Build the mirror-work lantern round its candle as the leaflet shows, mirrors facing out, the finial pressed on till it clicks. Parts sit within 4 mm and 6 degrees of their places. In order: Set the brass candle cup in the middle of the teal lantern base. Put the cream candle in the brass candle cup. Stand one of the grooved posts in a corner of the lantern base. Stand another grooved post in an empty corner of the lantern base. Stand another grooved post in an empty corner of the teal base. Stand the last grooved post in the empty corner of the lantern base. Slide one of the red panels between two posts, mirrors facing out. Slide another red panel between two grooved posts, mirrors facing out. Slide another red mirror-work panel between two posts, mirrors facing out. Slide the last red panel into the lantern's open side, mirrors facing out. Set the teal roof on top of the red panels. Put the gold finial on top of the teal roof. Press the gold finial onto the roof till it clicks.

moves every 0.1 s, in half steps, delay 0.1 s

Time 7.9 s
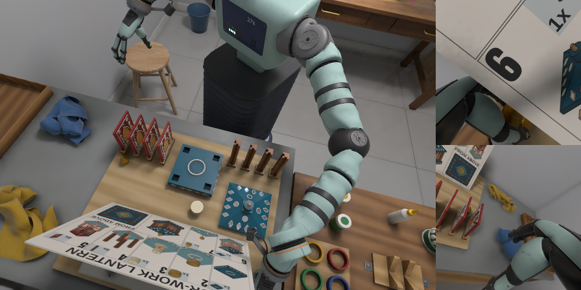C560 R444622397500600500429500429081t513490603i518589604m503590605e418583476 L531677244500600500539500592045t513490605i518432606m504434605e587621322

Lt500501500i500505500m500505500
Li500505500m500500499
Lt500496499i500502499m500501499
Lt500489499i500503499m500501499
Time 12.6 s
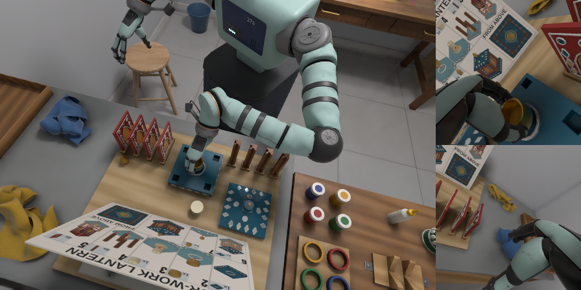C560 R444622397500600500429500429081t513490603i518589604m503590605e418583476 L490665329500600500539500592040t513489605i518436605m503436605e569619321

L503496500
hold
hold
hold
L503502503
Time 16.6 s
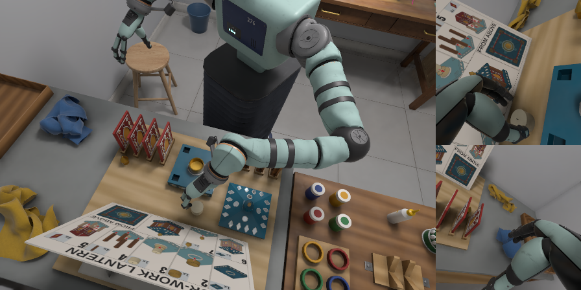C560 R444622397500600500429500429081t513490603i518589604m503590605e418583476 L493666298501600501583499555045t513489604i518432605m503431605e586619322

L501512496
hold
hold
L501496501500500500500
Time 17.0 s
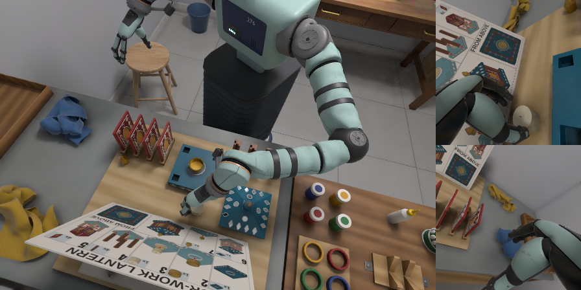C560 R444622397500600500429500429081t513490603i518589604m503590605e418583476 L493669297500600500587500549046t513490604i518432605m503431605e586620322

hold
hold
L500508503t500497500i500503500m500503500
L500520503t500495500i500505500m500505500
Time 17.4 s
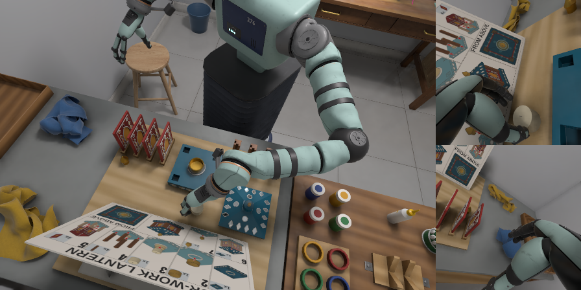C560 R444622397500600500429500429081t513490603i518589604m503590605e418583476 L493669297500600500587500549046t513490604i518432605m503431605e586621322

L501524501t500495500i500505500m500505500
L501522501t500495500i500505500m500505500
L500512503t500496500i500505500m500505500
Lt500496500i500506500m500505500
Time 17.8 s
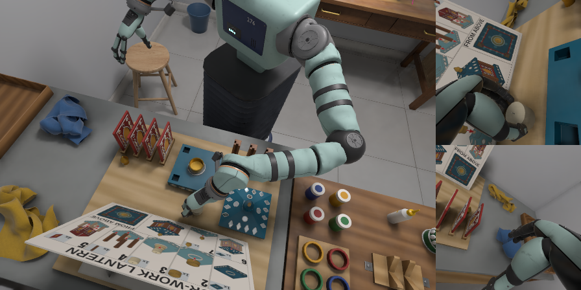C560 R444622397500600500429500429081t513490603i518589604m503590605e418583476 L493675297500600500587500549035t513485605i518438606m503438605e586623323

Lt500501500i500501500m500505500
Lt500497499i500502499m500501499
Lt500492499i500504499m500501499
Lt501490498i500505499
Lm501502499
L501486501i499506499m501503499
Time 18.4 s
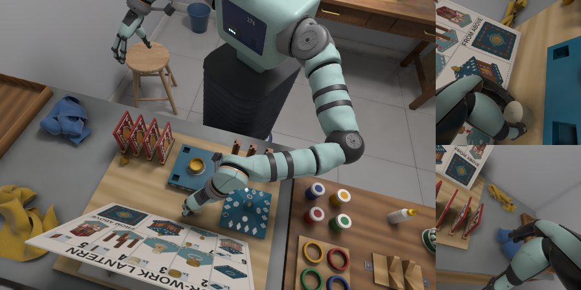C560 R444622397500600500429500429081t513490603i518589604m503590605e418583476 L493675297500600500587500549032t513484604i518439605m503439605e586623323

L500470503t500492499
L500448508
L500430520
L499424542
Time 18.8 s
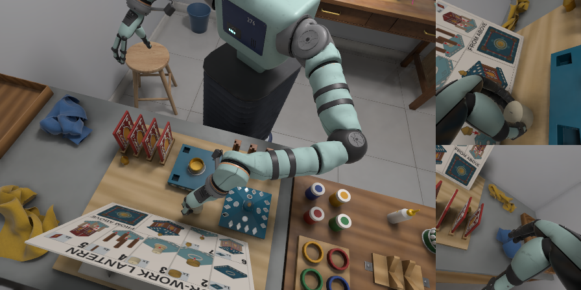C560 R444622397500600500429500429081t513490603i518589604m503590605e418583476 L493667298500600500587500549032t513484604i518440605m504440605e587618322

L498434566
L497458586
L496482596
L497498592
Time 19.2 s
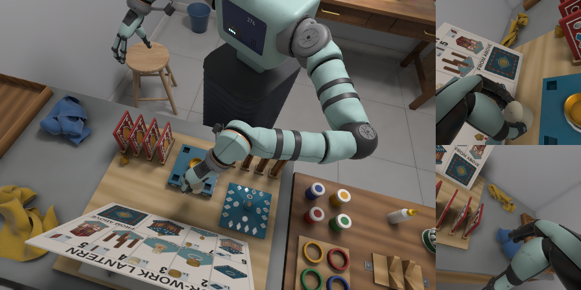C560 R444622397500600500429500429081t513490603i518589604m503590605e418583476 L492656313500600499587501549032t513484604i518440605m504440605e587613322

L497506581
L498510555
L500512531
L501508513
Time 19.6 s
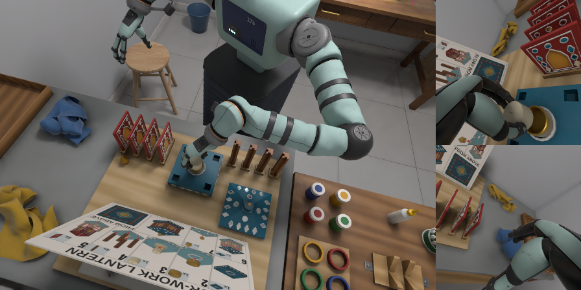C560 R444622397500600500429500429081t513490603i518589604m503590605e418583476 L491658328500600499587500549032t513484604i518440605m504440605e584615321

hold
hold
hold
L500498503
L501502504
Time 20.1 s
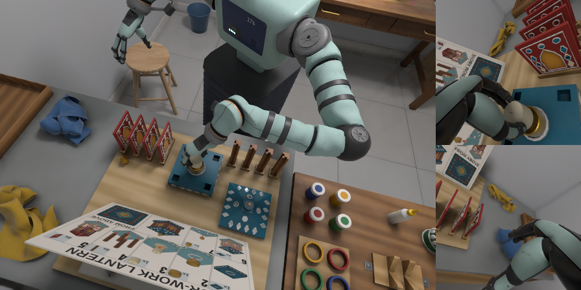C560 R444622397500600500429500429081t513490603i518589604m503590605e418583476 L491659329500600500587500549032t513484604i518440605m504440605e584616321

L504506504
L503508503t502491499m500503500
L501508501
L501508501
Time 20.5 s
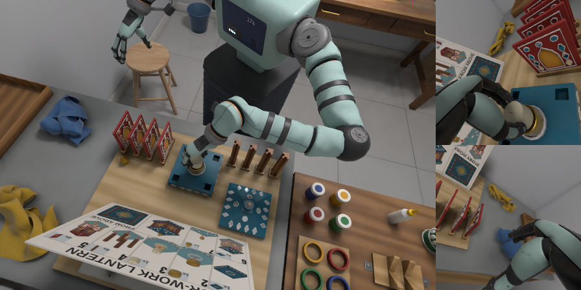C560 R444622397500600500429500429081t513490603i518589604m503590605e418583476 L491661329500600500587500549032t513484604i518440605m504440605e584617322

L501508501
L500508503
L500506503
L501508501
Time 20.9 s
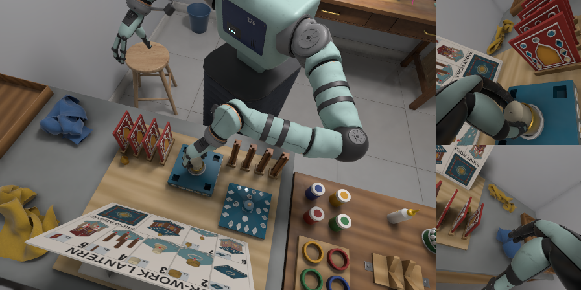C560 R444622397500600500429500429081t513490603i518589604m503590605e418583476 L491663329500600500587500549032t514484605i518440605m504440606e584618322

L501508501
L501506501
L501504501t500492499i500506499m500503499
hold
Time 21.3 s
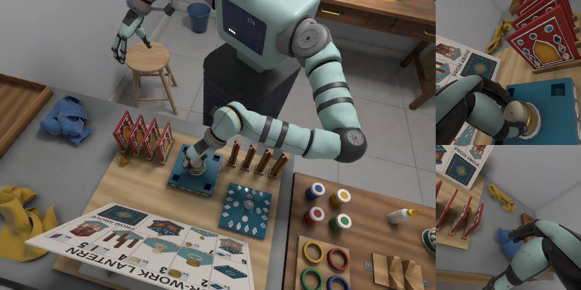C560 R444622397500600500429500429081t513490603i518589604m503590605e418583476 L491665329500600500587500549032t514484605i518440605m504440606e584620322

hold
Lt500493499i500504499m500502499
Lt500498500i500501500m500501500
Lt500501500i500499500m500499500
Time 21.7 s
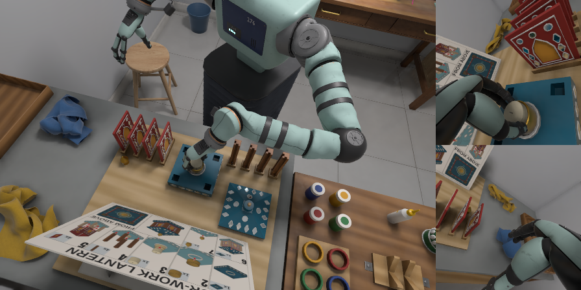C560 R444622397500600500429500429081t513490603i518589604m503590605e418583476 L491666329500600500587500549032t513484605i518440605m503440605e584620322

Lt500501500i500499500m500498500
Lt500502500i500498500m500497500
L500498503t500502500i500497500m500497500
Lt500504500i500496500m500495500
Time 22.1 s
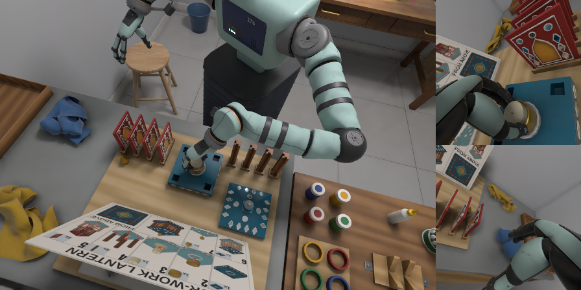C560 R444622397500600500429500429081t513490603i518589604m503590605e418583476 L491666329500600500587500549036t513486605i518438605m503438605e584620322

Lt500503500
Li500497500m500495501
Lt500500499m500498500
Lt500499500
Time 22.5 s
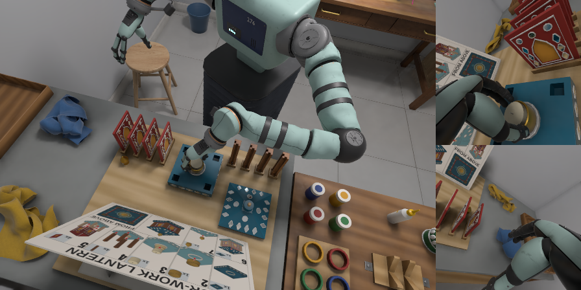C560 R444622397500600500429500429081t513490603i518589604m503590605e418583476 L491666329500600500587500549043t513488605i518433605m503433605e584620322

Lm500501500
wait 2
L501486501t499500500
L501474501
L501454501
L503438503
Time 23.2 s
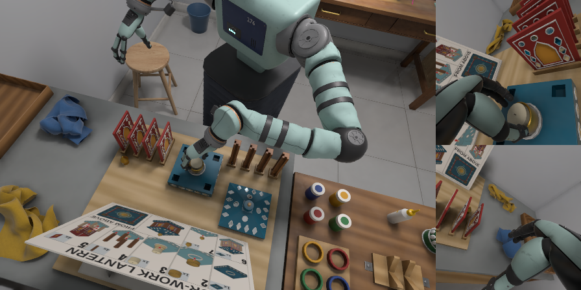C560 R444622397500600500429500429081t513490603i518589604m503590605e418583476 L491662329500600500587500549042t513488605i518433605m503434605e584617321

L501430504
L501432501
L501448501
L501468501
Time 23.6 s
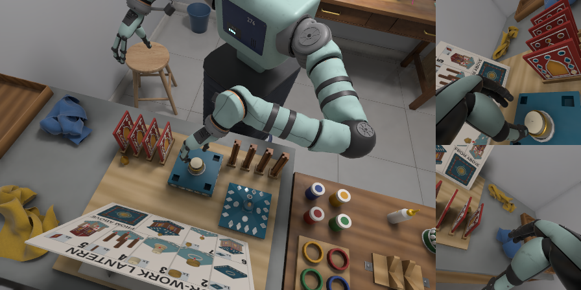C560 R444622397500600500429500429081t513490603i518589604m503590605e418583476 L491648329500600500587500549042t513488605i518433605m503434605e584609321

L501484501
hold
L501496501
hold
B500501501
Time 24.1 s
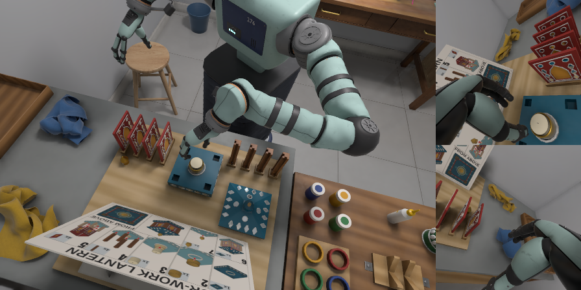C560 R444622397500600500429500429081t513490603i518589604m503590605e418583476 L492645329500600500587500549042t513488605i518433605m503434605e584608321

B499507510
B497518526
B495528543
B494535554
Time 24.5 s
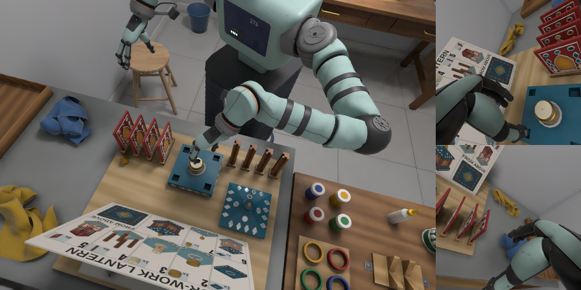C560 R453623386501600500435500424081t513490603i518589604m503590605e423583461 L506645322501600500583500556042t513488605i518433605m503434605e600608320

B493538557
B493536553
B495528543
B497517527
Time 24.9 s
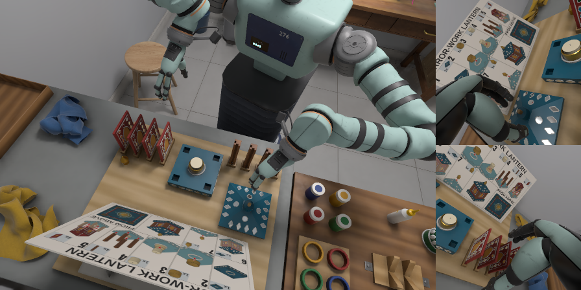C560 R481622362499600500448500415081t513490603i518589604m503590605e436583434 L543646307499600500573500568042t513488605i518433605m503434605e633608321

hold
hold
hold
L503498500
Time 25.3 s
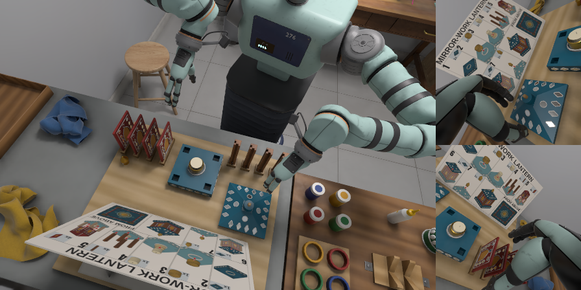C560 R481623361501600500449500414081t513490603i518589604m503590605e438583431 L544645307500600500572500569042t513488605i518433605m503434605e636608322

hold
hold
hold
hold
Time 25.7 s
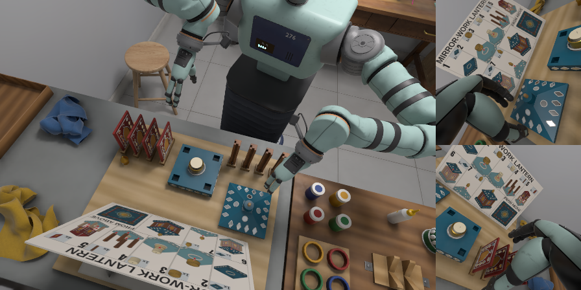C560 R483622361500600500449500414081t513490603i518589604m503590605e438583431 L545645307500600500572500569042t513488605i518433605m503434605e637608322

R490502504500492500500t500501501i500499501m500498500 L497488506500496500500t500498500i500502500m500502500
R480504505500480500500t500507501i500493501m500493500 L494478511500490500500t500495500i500505500m500505500
R467508507500468500500t500511501i500488501m500488500 L481478527500486500500m500505500
R457512508499458499500t500515501i500490500m500488500 L465482545500480500500t500495500i500505500
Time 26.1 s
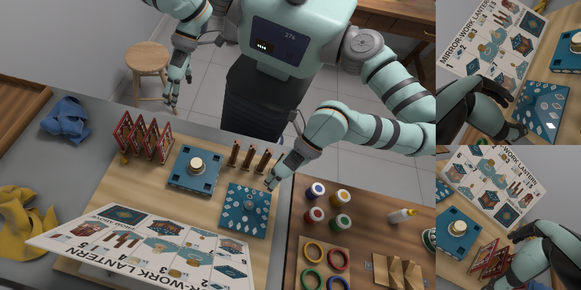C560 R478624361500600500462500407074t513496604i518581607m503583605e435586438 L543643309500600500567500574035t513485605i518437606m503438605e633606321

R462512509499464499500t500512500i500494499m500488500 L451484562500474500500t500496499m500502499
R473508507497476500500t500512500i500493499m500488500 L442486573500470500500t500499500m500501500
R489502503499488501500t500512500i500490500m500488500 L441488574499468499500
Rt500511500i500489500m500489500 L442490573500468500500
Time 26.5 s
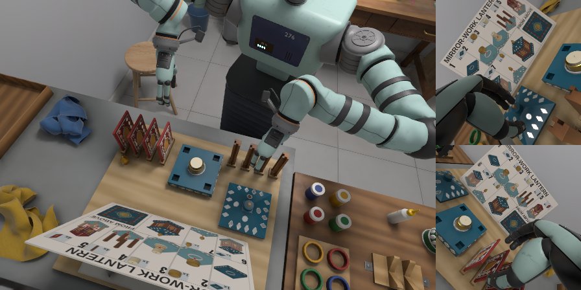C560 R472626362500600499481499402046t513511605i518570606m503568605e433589446 L531640324500600500549500587030t513482605i518440606m503439605e612600317

Rt500504500i500490500m500495500 L450496569500468500500
Rt500503500i500495500m500496500 L458500557500472500500
Rt500503499i500497499 L473504538500480500500
Rt501514497i500491498m500494499 L487510521501486501500
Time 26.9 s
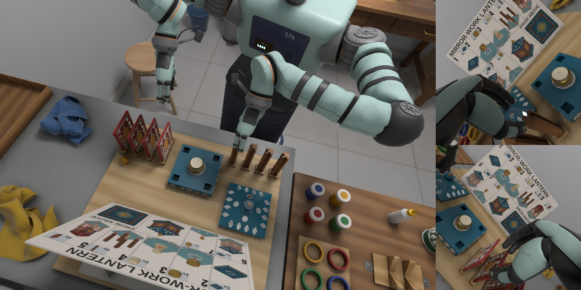C560 R472626362500600500481500402032t513517605i518562605m503561605e433589446 L521641336501600499530500595031t513483605i518440605m503439605e592591319

Rt500502500i500497500m500499500
Rt500498501i500501501
Ri500504501 L504498501
hold
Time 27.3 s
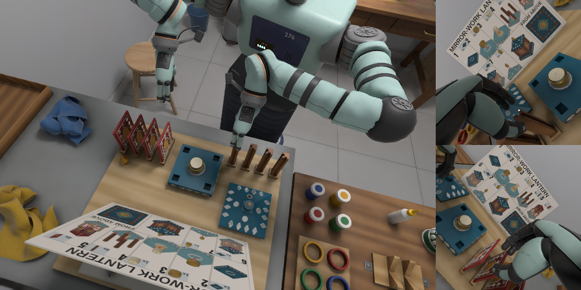C560 R472626362500600500481500402028t513519605i518560606m503560605e433589446 L521642337500600500528500596031t513483605i518440605m503439605e590590320

Rm500501500
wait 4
R504496501
R506494503
hold
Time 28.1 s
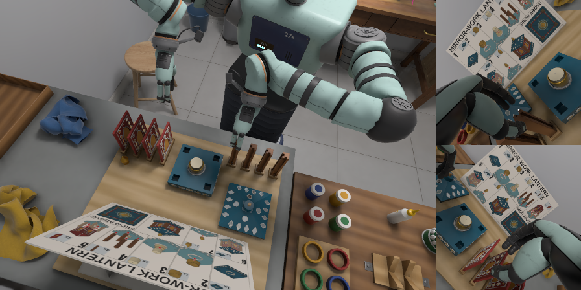C560 R472626362500600500481500402029t513518605i518560605m503561605e433589446 L521642337500600500528500596031t513483605i518440605m503439605e590591320

hold
L504506501
L504518501t500497500i500504500m500503500
L504528501t500495500i500506500m500505500
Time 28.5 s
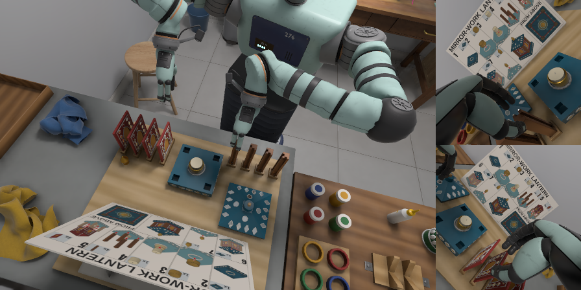C560 R472626362500600500481500402029t513518605i518560605m503561605e433589446 L521643337500600500528500596030t513483605i518440606m503440605e590592319

L503532500t500495500i500506500m500505500e499536496
L503528500t500495500i500506500m500506500e499534496
L504520501t500495500i500506500m500506500e500522497
L504510501t500495500i500506500m500506500e501512499
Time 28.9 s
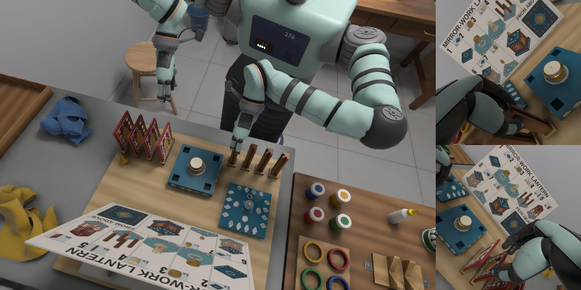C560 R472626362500600500481500402029t513518605i518560605m503561605e433589446 L521650337500600500528500596019t513477605i518447606m503446606e590598319

Lt500497499i500502499m500501499e500506500
Li499502499
R503498500
hold
